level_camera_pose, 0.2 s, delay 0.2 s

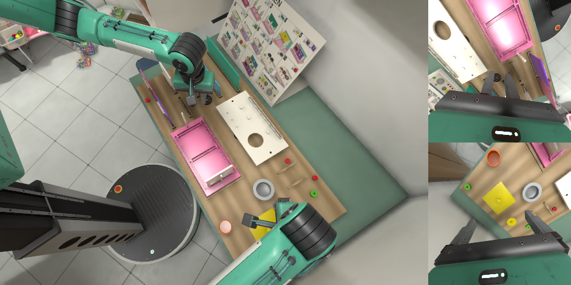R 132 629 -5, 0 100 0, 2 0 100, 110. L -86 637 391, 0 100 0, -99 0 15, 24. Base. Camera 1620, -5 93 35, 100 6 0
R533657249500600500502500600110 L478659348500600500401500515024 B500500500

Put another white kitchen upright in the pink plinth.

L469659375501600500404501471024
